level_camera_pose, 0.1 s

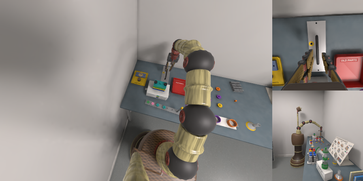R 323 789 661, 0 100 0, 96 0 -27, 28. Base. Camera 892, 0 88 47, 100 0 0
R581697415500600500596500473028 B500500500

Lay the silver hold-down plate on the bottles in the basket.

R580700415500600500596500473028
